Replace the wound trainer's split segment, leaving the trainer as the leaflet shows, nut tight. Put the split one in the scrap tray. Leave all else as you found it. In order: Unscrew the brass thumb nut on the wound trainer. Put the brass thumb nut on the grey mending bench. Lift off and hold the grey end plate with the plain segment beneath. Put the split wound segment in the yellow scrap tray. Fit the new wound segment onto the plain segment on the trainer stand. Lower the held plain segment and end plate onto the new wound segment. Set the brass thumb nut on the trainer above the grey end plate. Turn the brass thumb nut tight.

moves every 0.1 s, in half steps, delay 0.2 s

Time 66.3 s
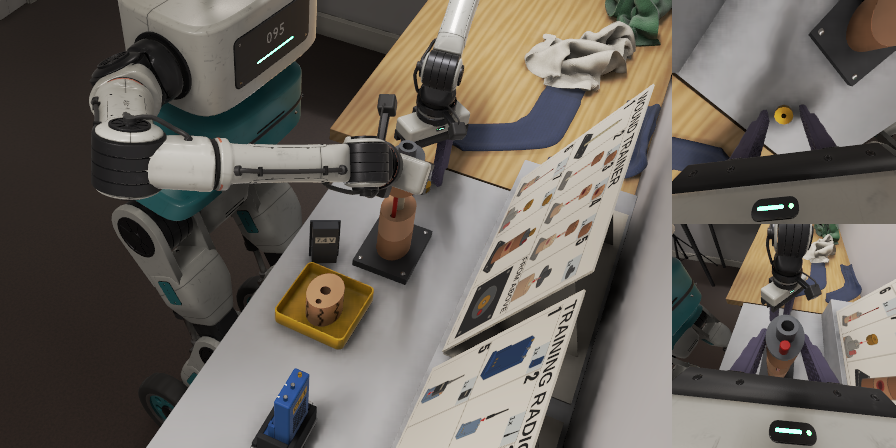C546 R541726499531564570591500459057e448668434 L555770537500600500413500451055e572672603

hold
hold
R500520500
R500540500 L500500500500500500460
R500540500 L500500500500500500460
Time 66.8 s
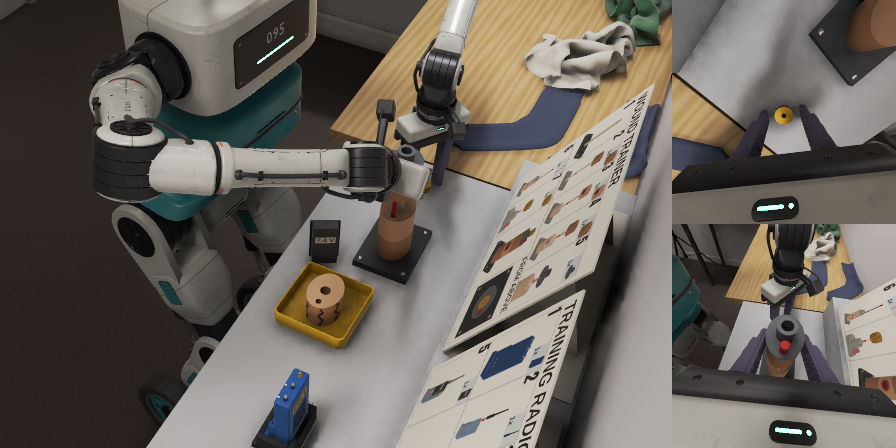C546 R541727499532564570591500459057e448669434 L555770537500600500413500451055e572672603

R499532498 L500500500500500500460
R500526500
R500522500500500500523 L500500500500500500467
R500512500
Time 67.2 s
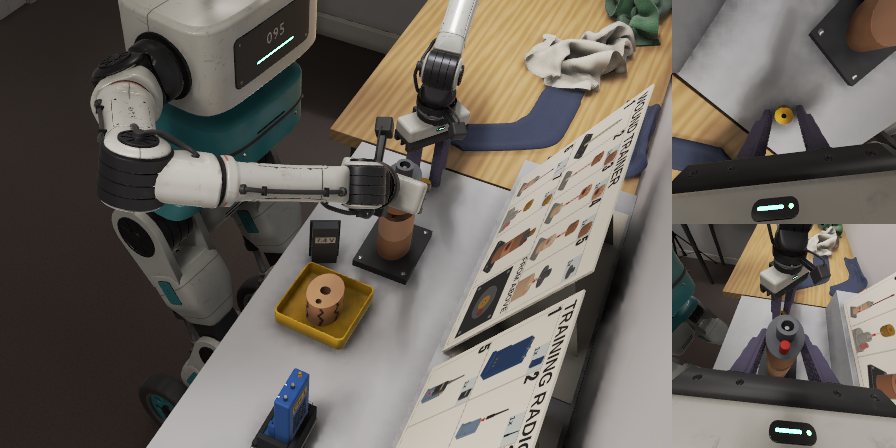C546 R541735499531564570591500459057e450673433 L555770537500600500413500451029e572672603

hold
hold
hold
hold
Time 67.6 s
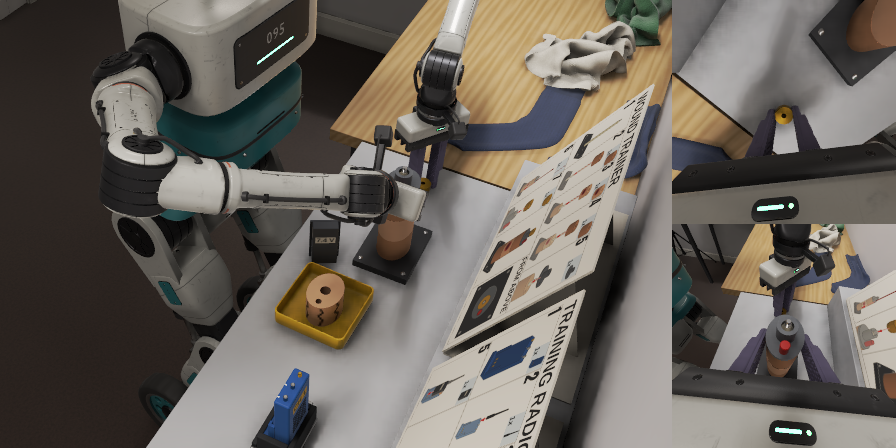C546 R541738499532564570591500459079e450673433 L555770537500600500413500451029e572672603

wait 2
R491484480 L500472500500490500500
R482464457 L500440500500478500500
R473452441 L497416499500470500500
R467452431 L497406497500466500500
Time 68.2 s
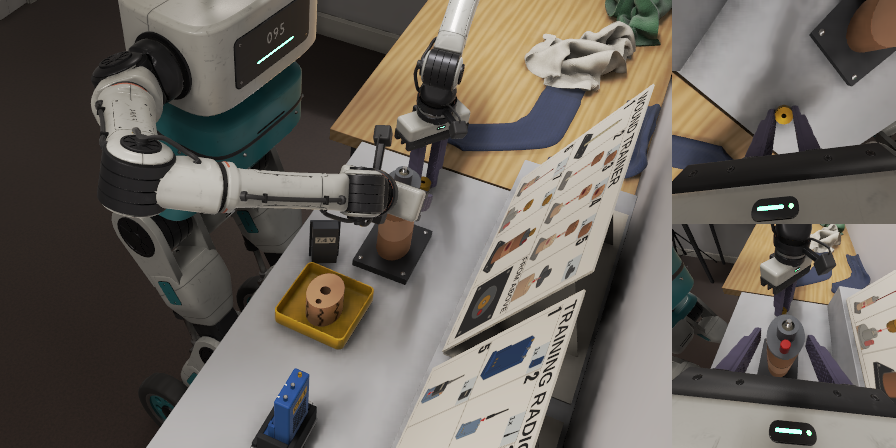C546 R540735495531564570591500459080e446672432 L556766537500600500416500446029e571669605

R464460421 L496406489500466500500
R461468418 L491408480503466501500e476452491
R455474420 L488412468503464501500e473450475
R448474424 L485414459500464500500
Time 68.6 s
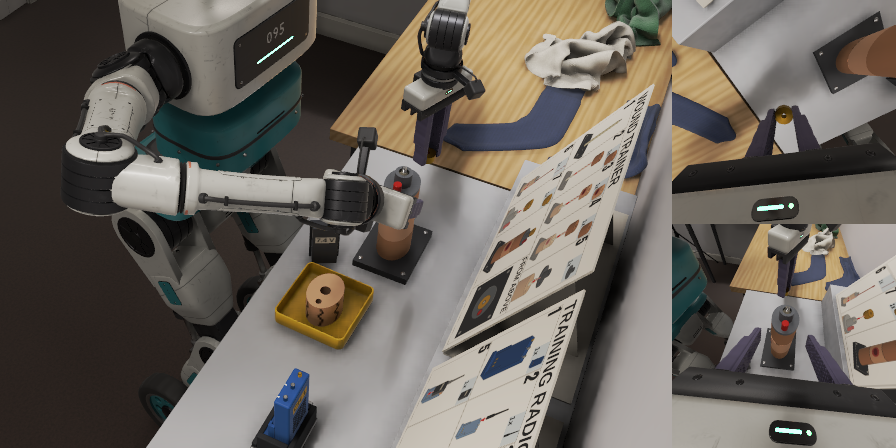C546 R532725479532564570591500458080e435672431 L555745535500600499432500427029e567659607

R437472434 L482416451500464500500
R430472445 L479420448500464500500
R438478457e450516501 L477430442500464500500
R453482471e463516501 L476442438500464500500
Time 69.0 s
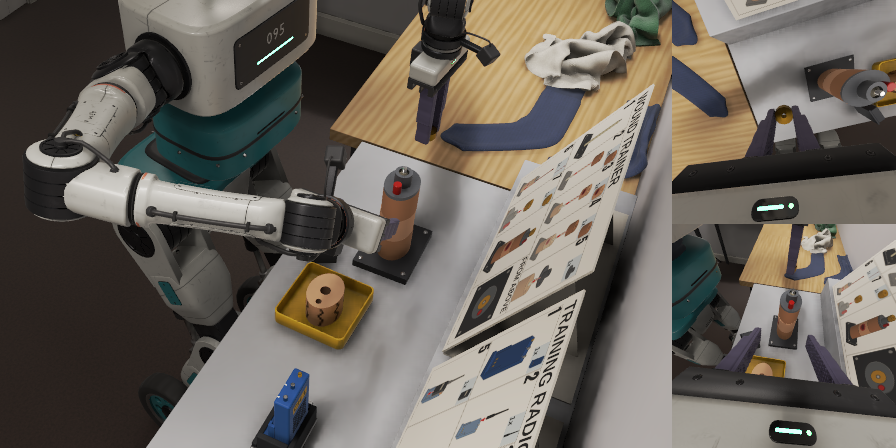C546 R520719464532564570591500458080e422674431 L551726525499600500455500411029e560649598

R474492485 L476460430500466500500
R492498496 L473478422499466498500
L470494419499466498500
L469506422498468501500
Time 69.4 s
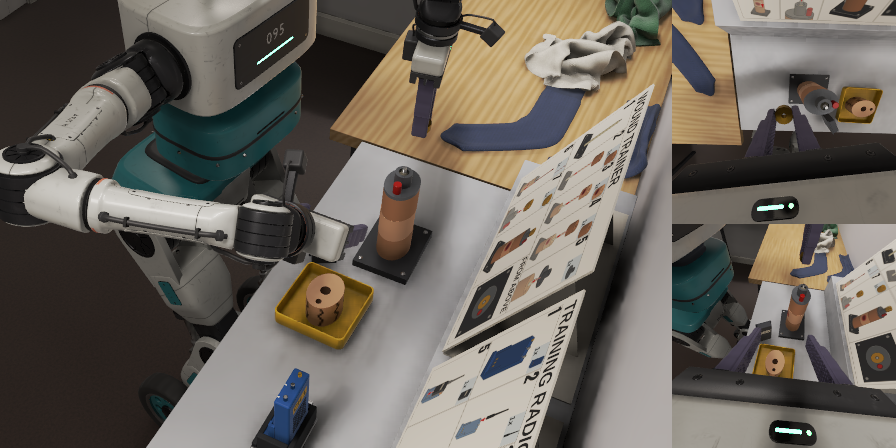C546 R511716458532564570591500459080e417677431 L545715511499600501481501402029e552645582

L480520445498478501500
L491526473497484499500
L497516490497460499500
L499506498500430500500e481482500
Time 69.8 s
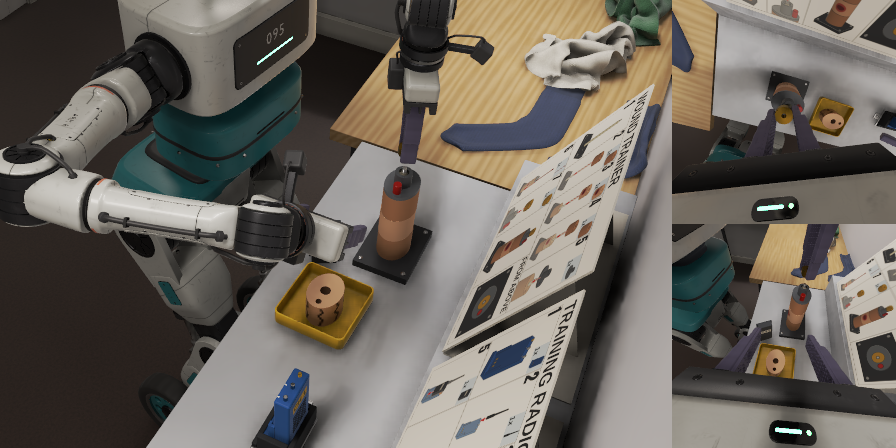C546 R511716458531564570591500459080e417676431 L540717496500600501502501400029e547646571

L500500500500416500500
L500498500500414500500
L501498502500414500500
L501500502500420500500
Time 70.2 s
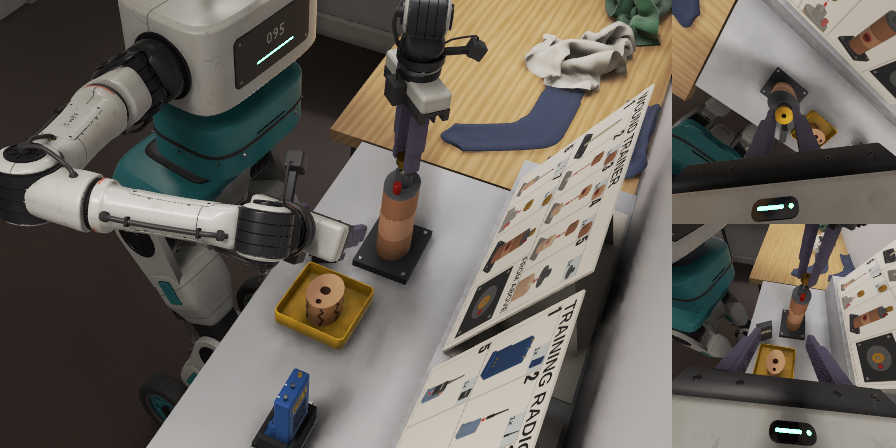C546 R511716458531564570591500459080e418676431 L540719496500600500553500415029e543642570

L500500500500452500500
L500500500500484500500
L500500500
hold
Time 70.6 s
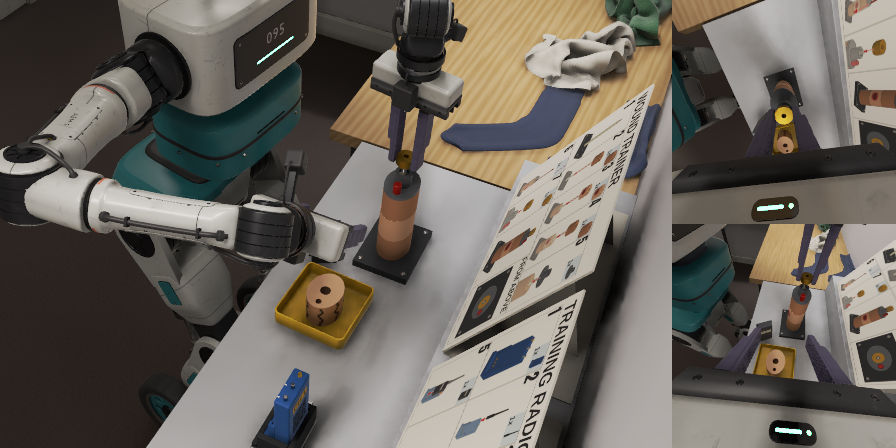C546 R511716458531564570591500459080e418676431 L540719496500600500585500448029e540640570

L500500500
L500506500
L499514498
L499516498
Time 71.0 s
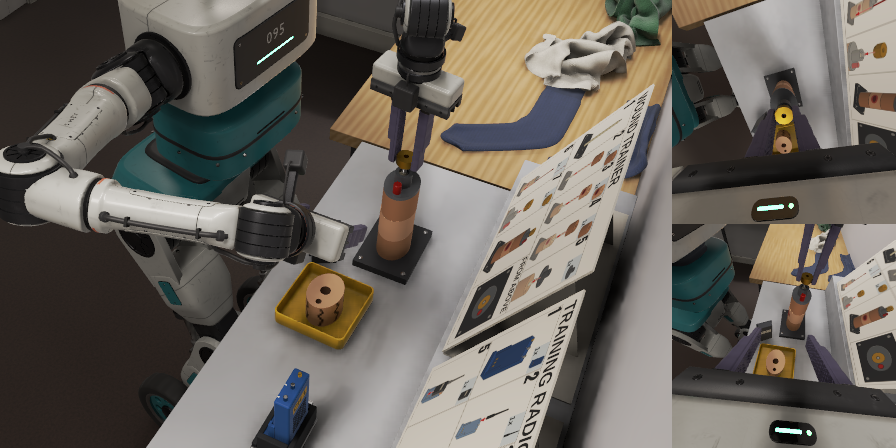C546 R511716458531564570591500459080e417676431 L540719496500600500585500448029e540640570

L500514500
L500508500
hold
hold
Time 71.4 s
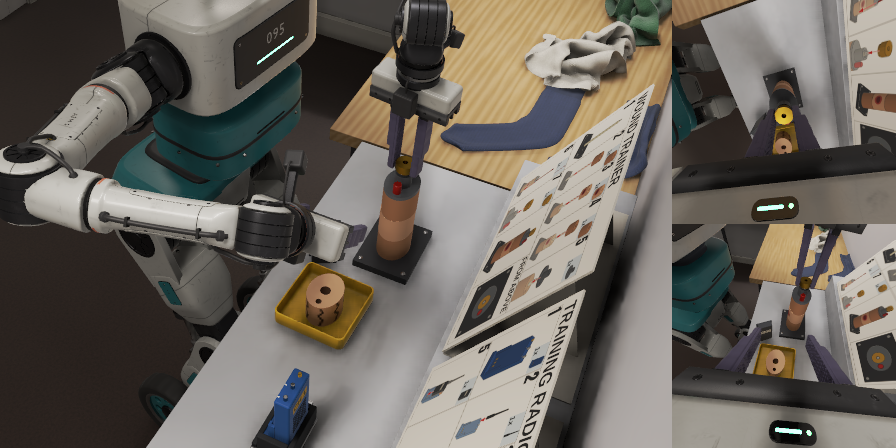C546 R511716458531564570591500459080e417676431 L540722496500600500585500448029e540641570

L500504500500544500500
L500504500500588500500
L500504500500602500500
L500504500500602500500
L500504500500604500500e521520502
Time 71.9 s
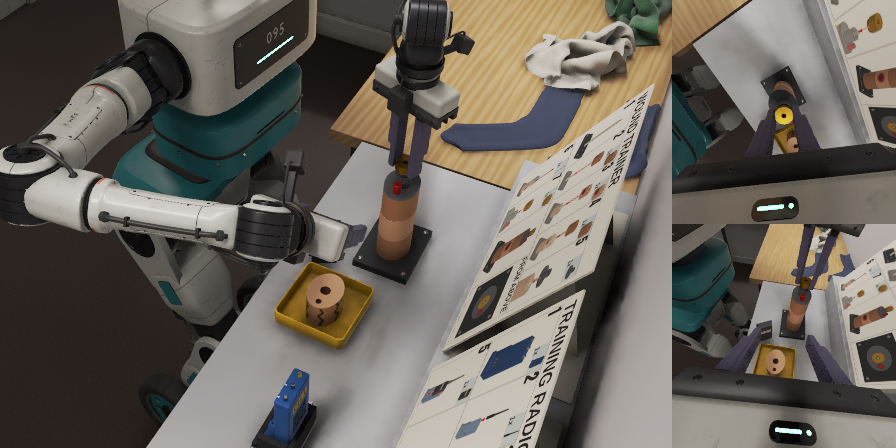C546 R511716458531564570591500459080e417676431 L540722496500600500556500417029e545644570

L500504500500604500500
L500504500500604500500
L500504500500604500500
L500504500500604500500
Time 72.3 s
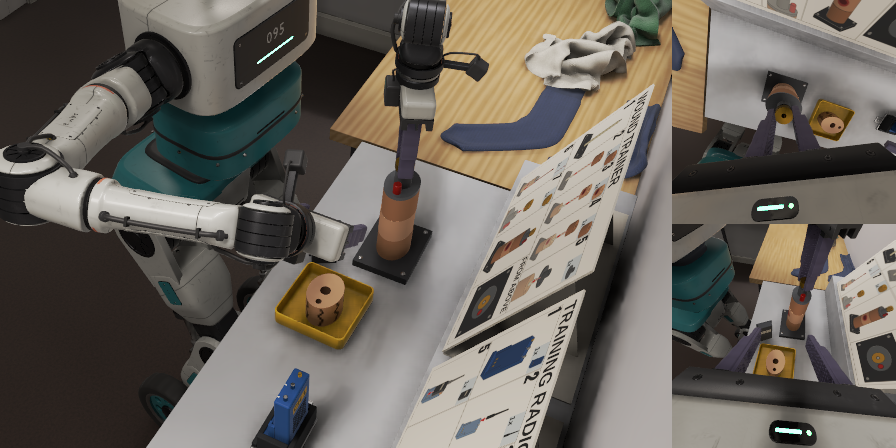C546 R511716458531564570591500459080e417676431 L540722496500600500482500402029e550649570

L500504500500604500500
L500504500500604500500
L500504500500604500500
L500504500500604500500e512520498
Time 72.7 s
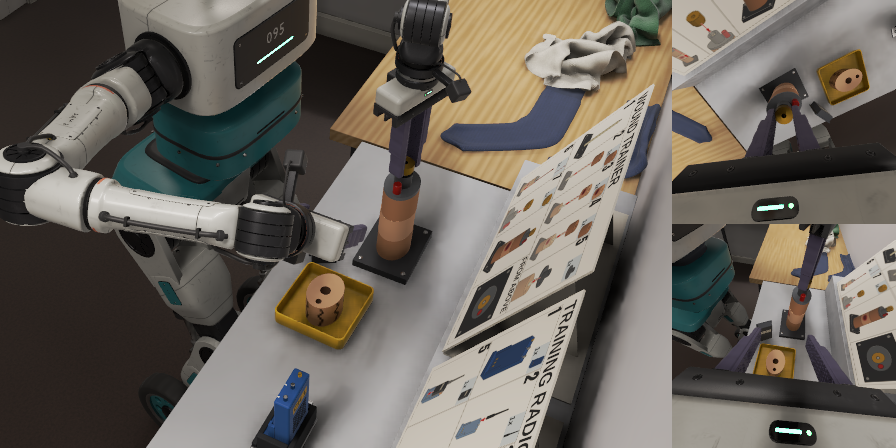C546 R511716458531564570591500459080e417676431 L540722496500600500417500444029e554655570

L500504500500604500500
L500504500500604500500
L500504500500604500500
L500502500500604500500
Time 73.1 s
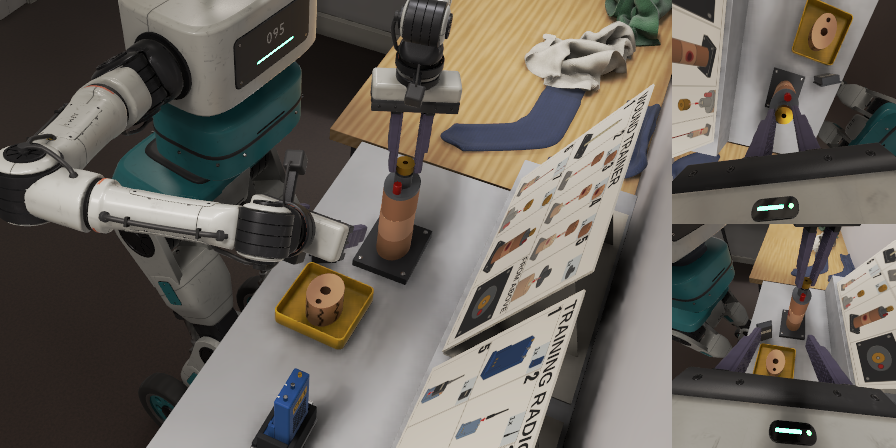C546 R511716458531564570591500459080e417676431 L540722496500600500402500519029e556659569

L500502500500604500500
L500502500500602500500e505514496
L500502500500602500500
L500502500500604500500
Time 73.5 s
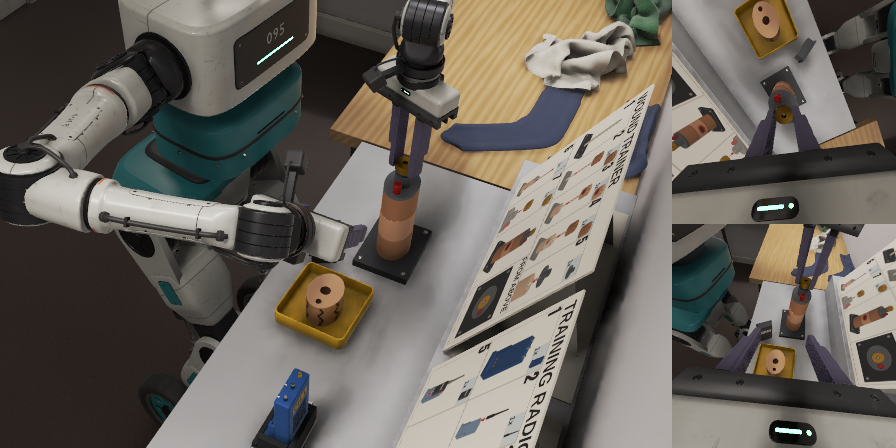C546 R511716458531564570591500459080e417676431 L540722496500600500437500578029e558663568

L500500500500604500500
L500500500500602500500
L500500500500602500500
L500500500500602500500
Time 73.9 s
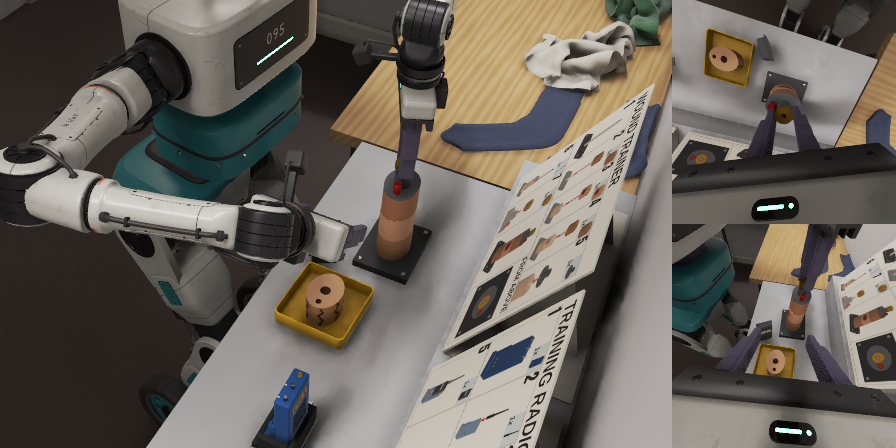C546 R511716458531564570591500459080e417677431 L540722496500600500521500598029e560668567

L500500500500602500500e501506496
L500500500500602500500
L500500500500594500511
L500500500500558500500
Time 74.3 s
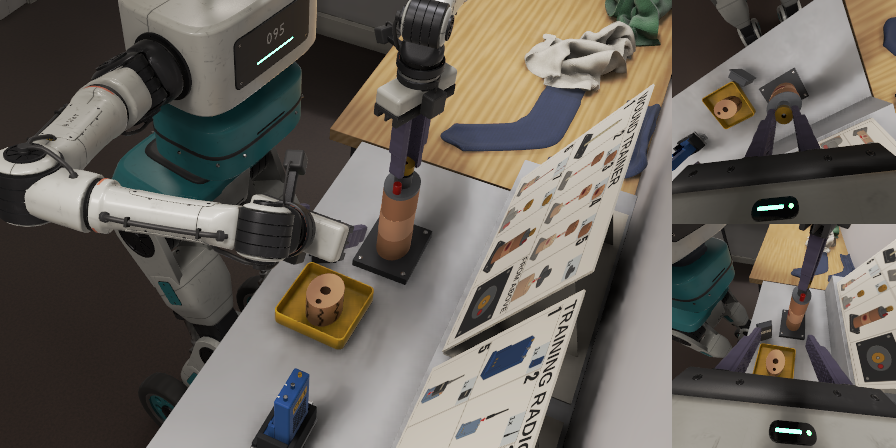C546 R511716458531564570591500459080e417676431 L540722496500600500584500554029e560670566

L500500500500520500500
hold
hold
hold
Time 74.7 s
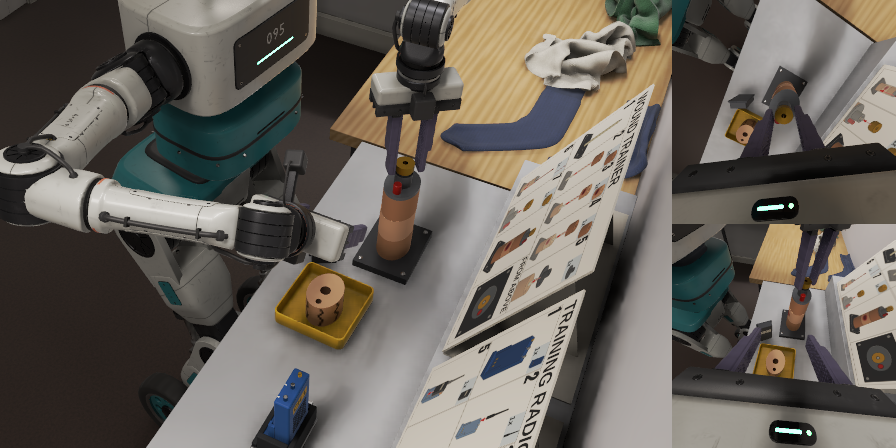C546 R511716458531564570591500459080e418676431 L540722496500600500598500521040e560671566

L500500500500454500500
L500500500500406500500
L500498500500392500500
L500500500500392500500
L500500500500392500500
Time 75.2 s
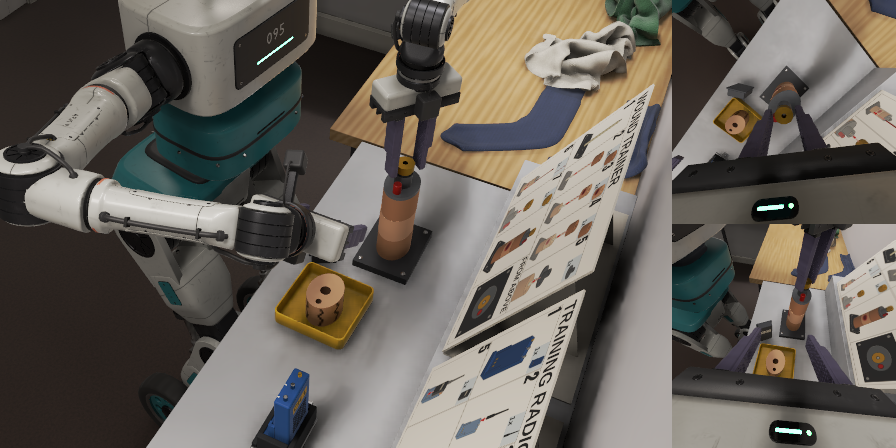C546 R511716458531564570591500459080e417676431 L540722496500600500578500562040e560670566

L500500500500392500500e495480506
L500500500500392500500
L500500500500390500500
L500500500500390500500
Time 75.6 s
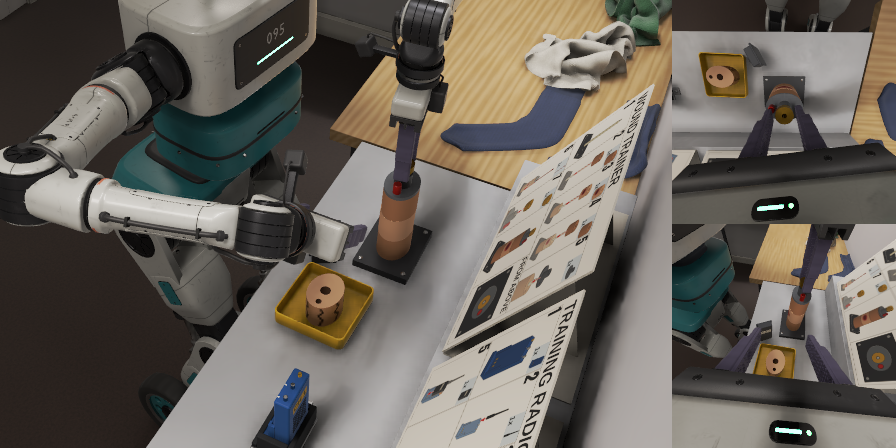C546 R511716458531564570591500459080e418676431 L540722496500600500506500600040e559666567

L500500500500392500500
L500500500498392501500e492476507
L498500501498392501500
L500498500500392500500
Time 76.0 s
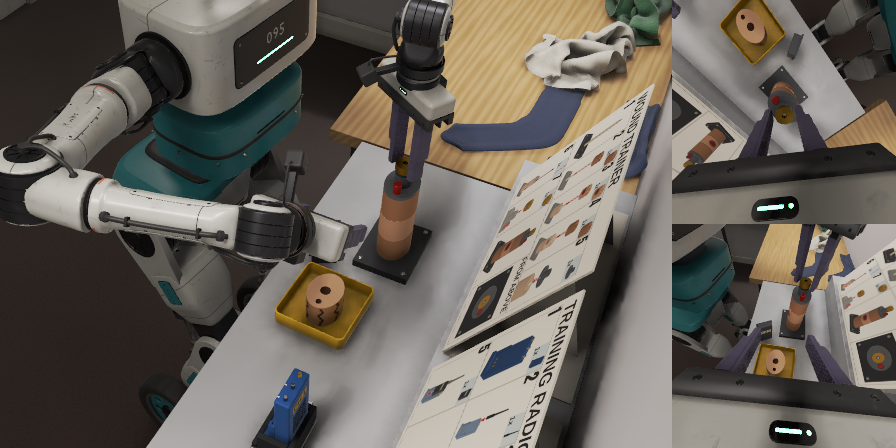C546 R511716458531564570591500459080e417676431 L540722496500600500430500571040e557662568

L500500500500392500500
L500500500500392500500
L501500502500392500500
L500500500500392500500e483472505
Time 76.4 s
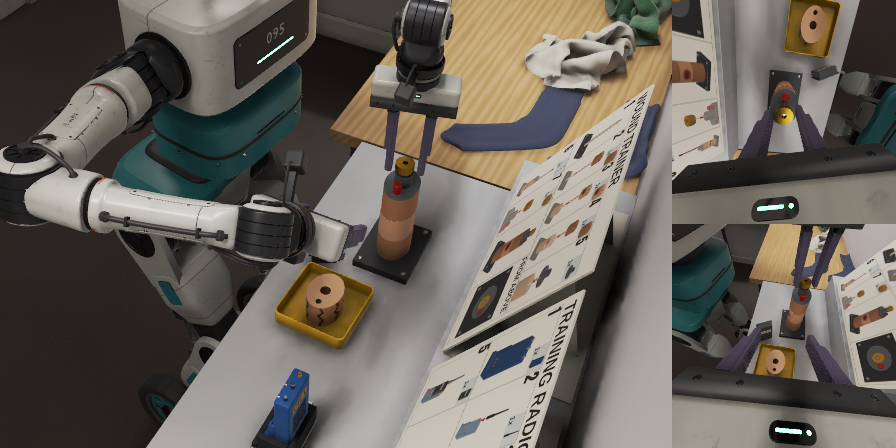C546 R511716458531564570591500459080e417676431 L540722496500600500400500496040e555657569

L500500500500392500500
L500500500500390500500
L500500500500390500500
L500500500500392500500
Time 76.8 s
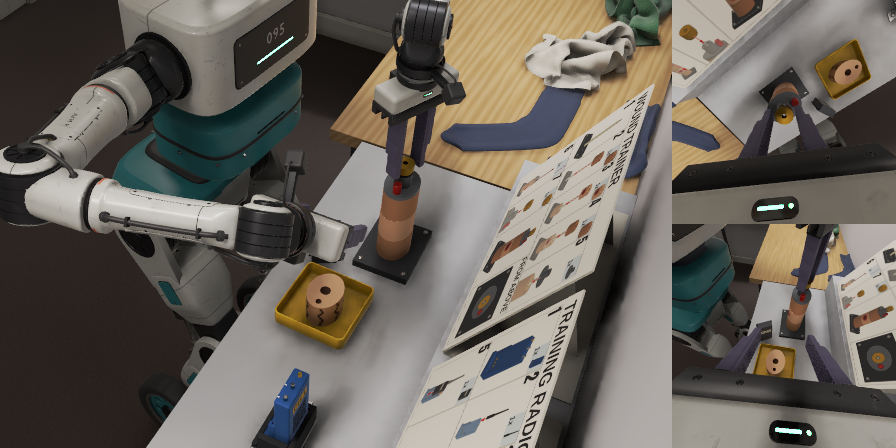C546 R511716458531564570591500459080e417676431 L540722496500600500436500423040e552652570

L500500500500392500500
L500500500500392500500e472472498
L500500500500392500500
L500498500500392500500
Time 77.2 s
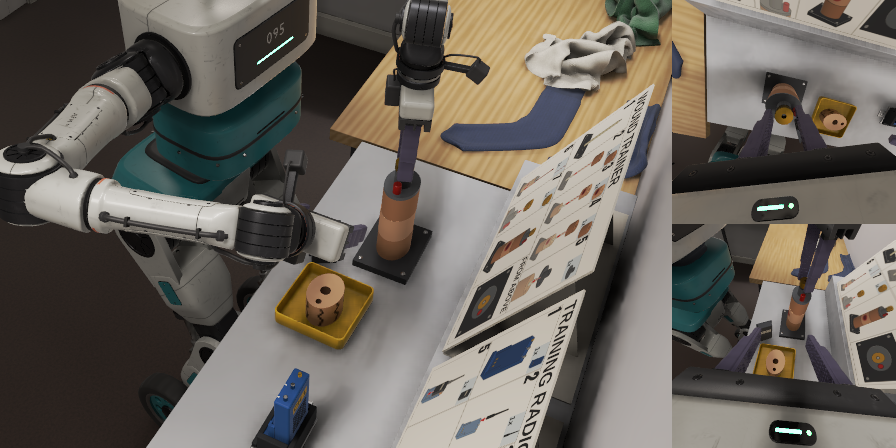C546 R511716458531564570591500459080e418676431 L540722496499600500515500401040e547646570

L498500501500398500460
L500500500500432500500
L500500500502470499500
hold
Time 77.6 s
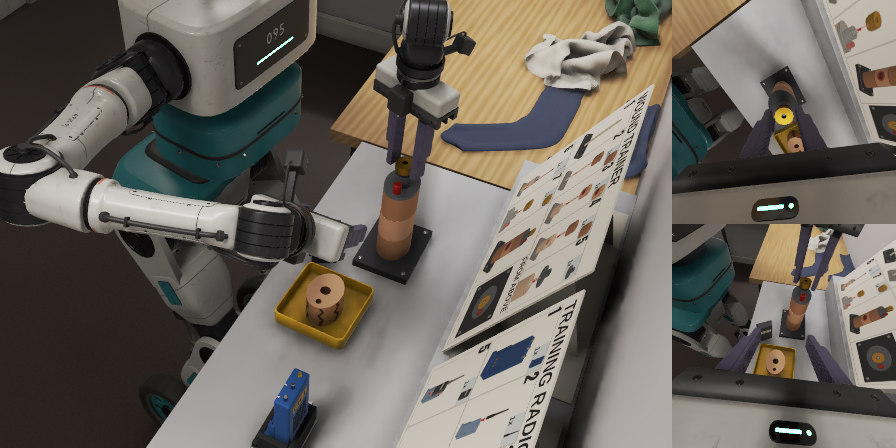C546 R511716458531564570591500459080e418676431 L540722496500600500580500440040e541641570

hold
L500500500500506500500
L500500500500518500500
L500500500500554500500
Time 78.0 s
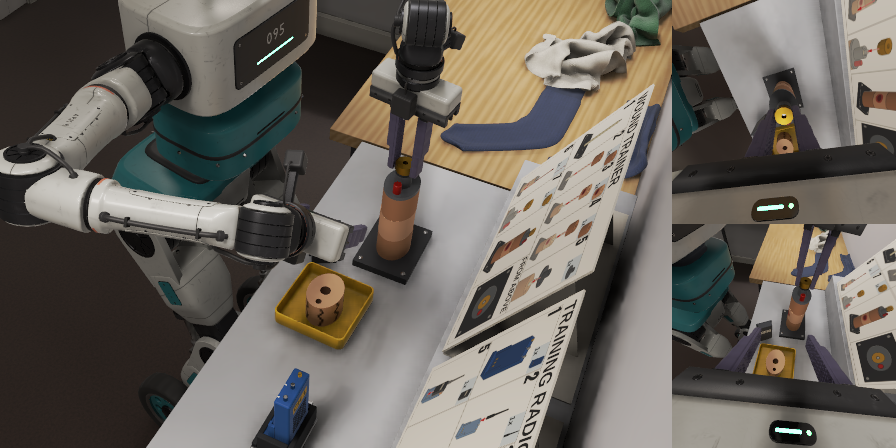C546 R511716458531564570591500459080e418676431 L540722496500600500584500445029e541641570

L500500500500590500500
L500500500500606500500
L500500500500608500500
L500500500500608500500
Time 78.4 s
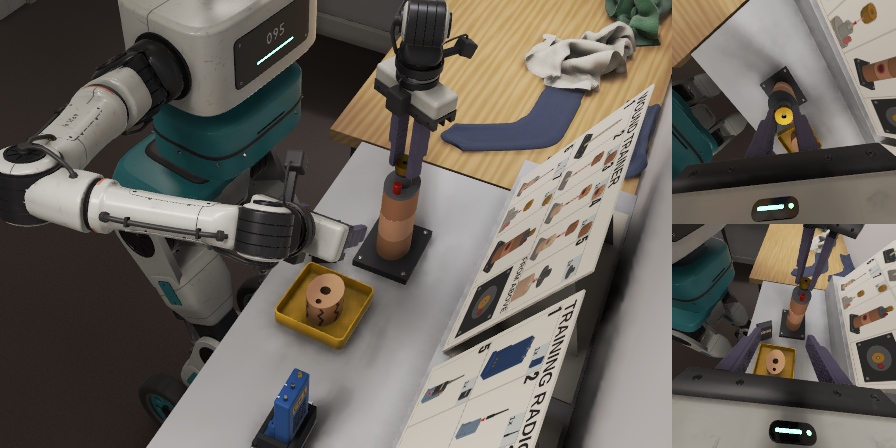C546 R511716458531564570591500459080e417676431 L540722496500600500547500412029e546645570

L500500500501608502500e521522502
L500500500501608502500
L500500500500608500500
L500500500500610500500
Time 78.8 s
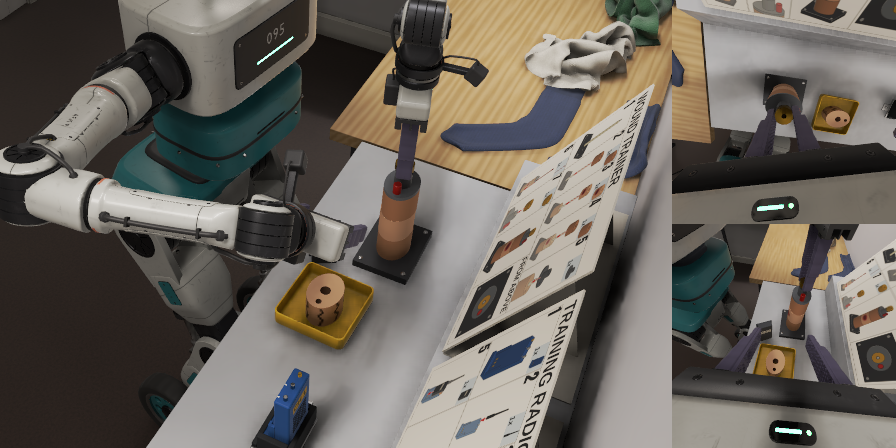C546 R511716458531564570591500459080e417676431 L540722496500600500467500406029e551651570

L500500500500610500500
L500500500500608500500
L500500500500608500500
L500500500500608500500e510518497
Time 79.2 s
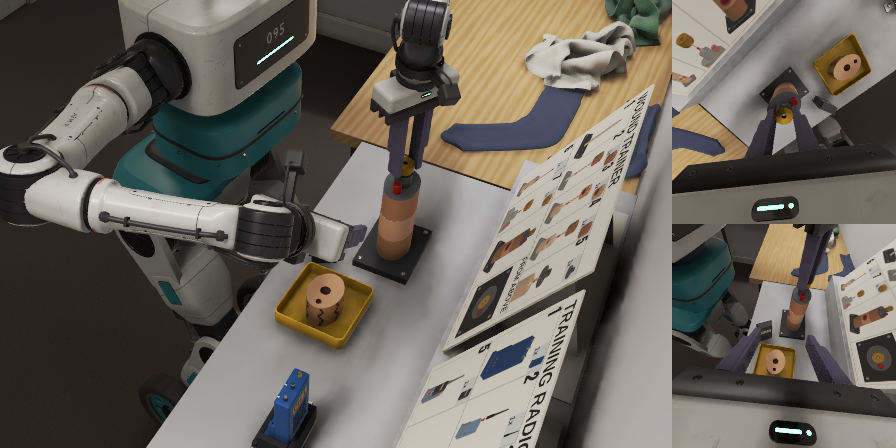C546 R511716458531564570591500459080e417676431 L540722496500600500407500462029e555657569

L500500500500608500500
L500500500500608500500
L500500500500610500500
L500500500500610500500
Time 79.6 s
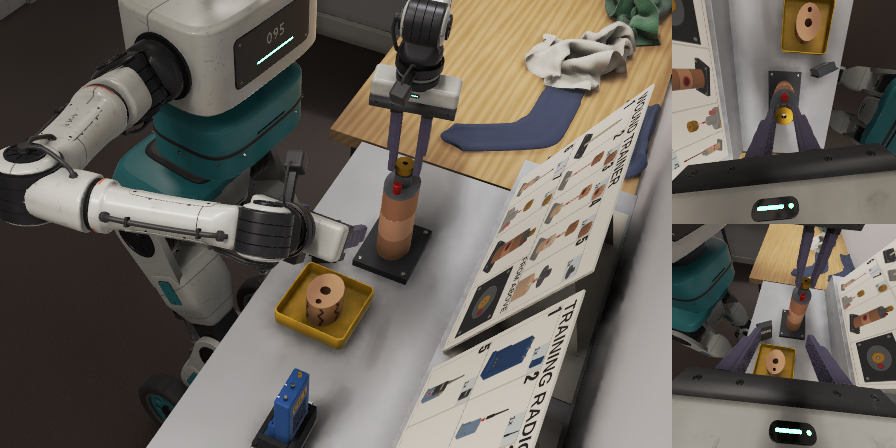C546 R511716458531564570591500459080e417676431 L540722496500600500410500543029e557661569

L500500500500608500500
L500500500500608500500e503512495
L500500500500608500500
L500500500500608500500
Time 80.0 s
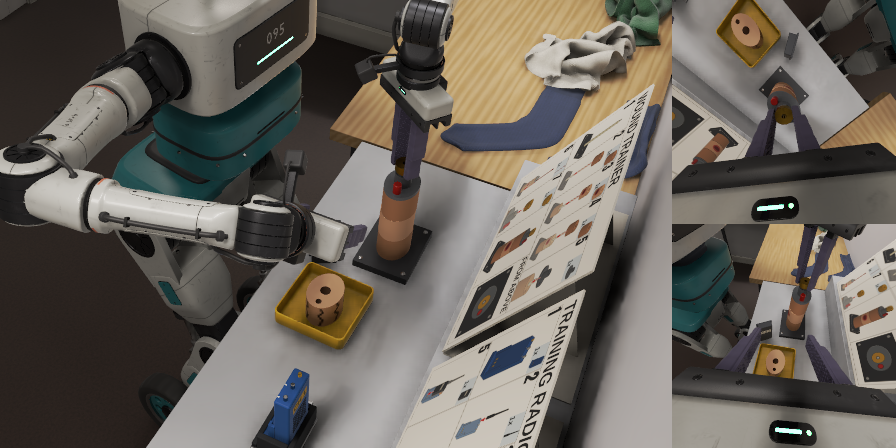C546 R511716458531564570591500459080e417677431 L540722496500600500472500596029e559666568

L500500500500610500500
L500500500500610500500
L500500500500608500500
L500500500500608500500
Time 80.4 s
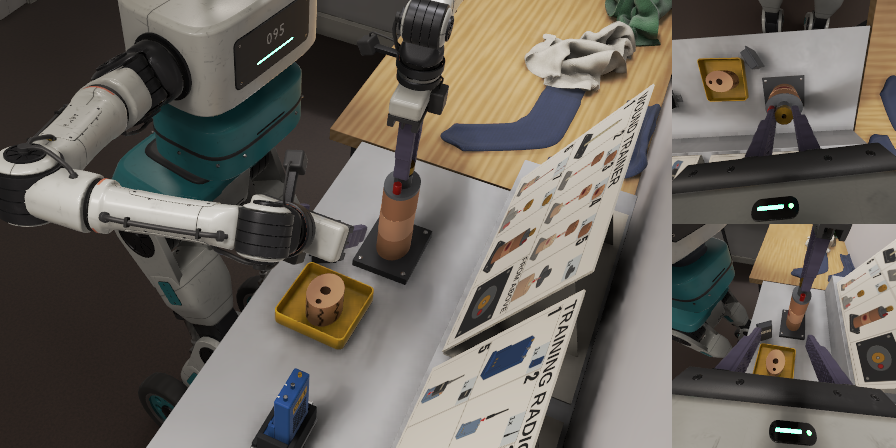C546 R511716458531564570591500459080e417677431 L540722496500600500553500585029e560670567

L500500500500600500511
L500500500500562500500
L500498500500522500500
hold
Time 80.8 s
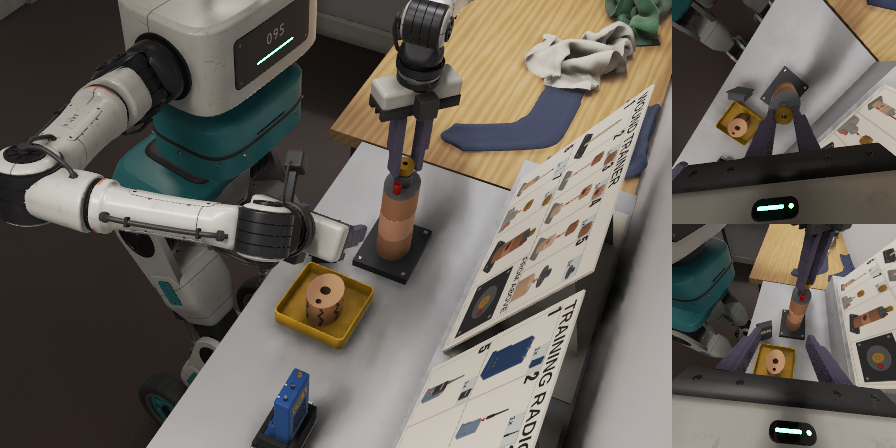C546 R511716458531564570591500459080e417677431 L540722496500600500597500525029e561673566

hold
hold
hold
hold
L500502500500454500500e499488504
